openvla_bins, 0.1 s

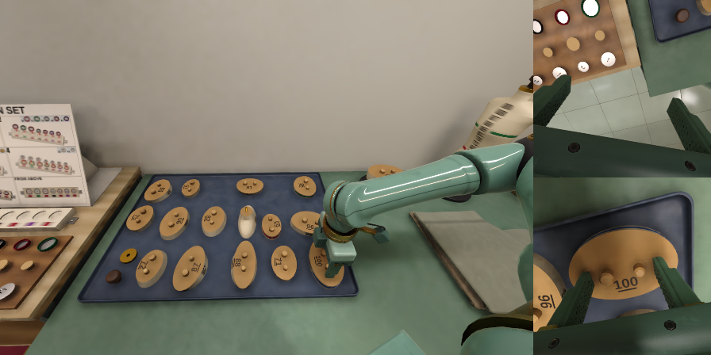R 151 205 503, -1 76 66, 2 66 -76, 68. L -523 89 289, 0 75 66, 88 31 -36, 110. Base. Camera 520, 0 -75 -66

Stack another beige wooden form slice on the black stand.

128 128 128 128 128 128 65 128 128 128 128 128 128 255 128 128 128
